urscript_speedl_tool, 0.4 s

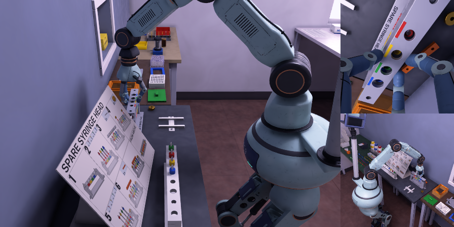R -157 525 1035, -2 100 -1, -100 -2 -3, 33, tips 0 -32 147, 16 13 147, -16 13 147. Base. Camera 1452, 1 49 87, 100 -1 0

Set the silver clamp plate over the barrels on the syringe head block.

speedl(in_tool([0.000, 0.001, 0.008, 0.00, 0.00, 0.00]), a=5)
rq_move(223)
set_thumb([0.000, 0.000, 0.000])
set_index([0.000, 0.000, 0.000])
set_middle([0.000, 0.000, 0.000])
set_base([0.000, 0.000, 0.000])
